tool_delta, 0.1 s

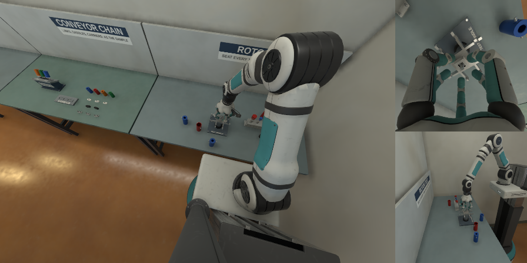R 168 750 469, 0 100 0, -97 0 23, 49, tips 0 -32 146, 31 -10 146, 19 26 146, -19 26 146, -30 -10 146. Base. Camera 1723, 0 91 43, 100 0 0

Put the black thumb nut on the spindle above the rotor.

R513464487500500504500t500500500i501500500m500500500r499501500l500500500 B500500500
